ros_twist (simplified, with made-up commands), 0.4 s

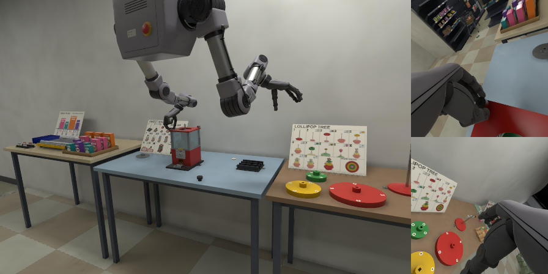R 480 -354 434, 5 -39 -92, 70 -64 30, 96, tips 15 -12 123, 26 105 124, 5 106 125, -16 106 122, -40 102 103. L 463 431 270, -1 0 -100, 81 -59 0, 20, tips 15 -27 124, 22 -62 125, 5 -62 125, -11 -40 66, -27 -37 59. Base. Camera -695 -764 524, 77 60 -20, 61 -79 -4

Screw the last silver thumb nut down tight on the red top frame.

right_twist: {linear: {x: 0.000, y: 0.000, z: 0.000}, angular: {x: 0.00, y: 0.00, z: 0.00}}
right_gripper: {position: 0.096}
right_thumb: {thumb_x: 0.000, thumb_y: 0.000, thumb_z: 0.000}
right_index: {index_x: 0.000, index_y: 0.000, index_z: 0.000}
right_middle: {middle_x: 0.000, middle_y: 0.000, middle_z: 0.000}
right_ring: {ring_x: 0.000, ring_y: 0.000, ring_z: 0.000}
right_little: {little_x: 0.000, little_y: 0.000, little_z: 0.000}
left_twist: {linear: {x: 0.003, y: -0.002, z: 0.001}, angular: {x: -0.02, y: 0.01, z: -2.12}}
left_gripper: {position: 0.000}
left_thumb: {thumb_x: 0.006, thumb_y: -0.067, thumb_z: -0.028}
left_index: {index_x: -0.003, index_y: 0.030, index_z: -0.014}
left_middle: {middle_x: 0.000, middle_y: 0.028, middle_z: -0.016}
left_ring: {ring_x: 0.000, ring_y: 0.000, ring_z: -0.011}
left_little: {little_x: 0.000, little_y: 0.001, little_z: -0.008}
cmd_vel: {linear: {x: 0.000, y: 0.000}, angular: {z: 0.000}}
